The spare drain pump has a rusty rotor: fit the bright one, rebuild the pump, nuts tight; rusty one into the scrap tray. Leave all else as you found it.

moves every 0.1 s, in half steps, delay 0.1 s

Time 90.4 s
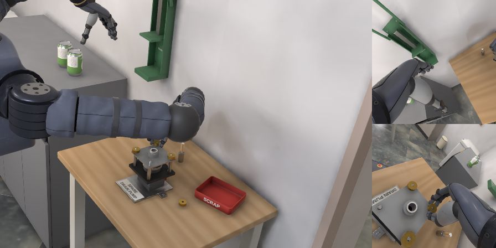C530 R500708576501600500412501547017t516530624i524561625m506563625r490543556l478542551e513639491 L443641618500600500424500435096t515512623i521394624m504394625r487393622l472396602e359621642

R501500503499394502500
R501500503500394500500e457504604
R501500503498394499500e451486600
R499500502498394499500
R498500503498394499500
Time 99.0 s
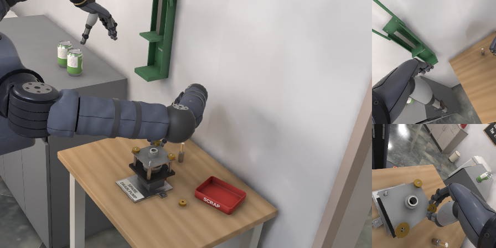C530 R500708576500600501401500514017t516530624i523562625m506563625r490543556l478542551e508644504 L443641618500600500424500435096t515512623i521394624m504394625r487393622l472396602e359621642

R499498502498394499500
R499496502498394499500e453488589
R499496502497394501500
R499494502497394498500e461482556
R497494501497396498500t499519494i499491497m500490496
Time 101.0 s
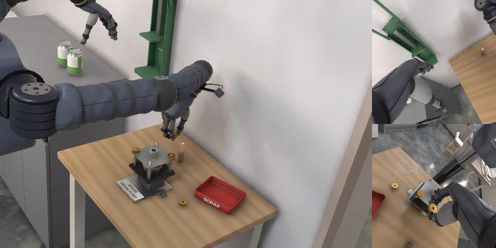C530 R515698574500600502424501435017t513531624i523561625m507564626r490543556l478542551e499639524 L443641619500600500424500435096t515512623i521394624m504394625r487393622l472396602e359621642

R546538490503598502500e533526442
R539554493503598502500
R528574495503596502500
R517588497506594502500t503520493i499492497
R507596497506588502500
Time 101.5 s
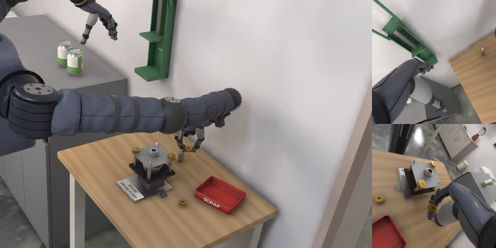C530 R527711572501600503403500523017t515531624i523562625m507563625r490543556l478542551e507647507 L443641619500600500424500435096t515512623i521394624m504394625r487393622l472396602e359621642

R498594499506580502500e510544415
R496582499504566501500e504532435
R496566499504552501500e500526454
R494544501503530499500
R496524502
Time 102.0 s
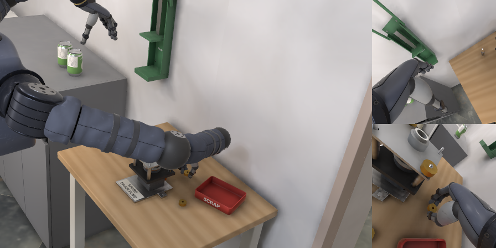C530 R528735572502600505443497582017t515531624i524562625m507564625r490543556l478542551e509659487 L443641619500600500424500435096t515512623i521394624m504394625r487393622l472396602e359621642

R497512501
R498504499500500500500
R500500500
hold
Rt502515495i499494498m499492496
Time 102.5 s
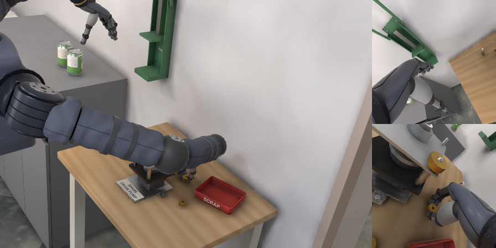C530 R528738572502600506444497583017t515531624i524562625m507564625r490543556l478542551e509660487 L443641619500600500424500435096t515512623i521394624m504394625r487393622l472396602e359621642

Rt501505499i500498500m500497499
R500502500t500499500i500501500m500501500
Rt500498500i500502500m500502500
R498496499500504500500t500497500i500503500m500503500
R501474498500532500500t500496500i500504500m500504500
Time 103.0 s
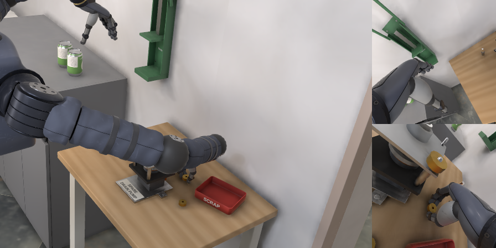C530 R528738572502600506445497583021t515529624i524564625m507566625r490543556l478542551e509660487 L443641619500600500424500435096t515512623i521394624m504394625r487393622l472396602e359621642

R503450499501562503500t500496500i500505500m500504500r500498504l500498503
R498448499502562504500r500499503l500499503e521432452
R496460499502548504500r500498507l500499504e518430478
R499466502501542503500t500499500r500499504e511436488
R499468504501542503500l501498504e508436498
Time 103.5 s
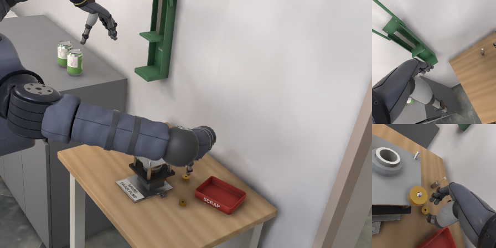C530 R528726572503600505491496600030t515524624i524569625m507570625r490541562l478541555e514644477 L443641618500600500424500435096t515512623i521394624m504394625r487393622l472396602e359621642

R499468502501542503500r500500502e506424512
R498472499501538503500r500500502l501499503e502422521 Le500500500
R498472499501536503500r500500502l500500502e499442519
R497476498498536503500r500500502e499478497
R500476500499536502500e501502488
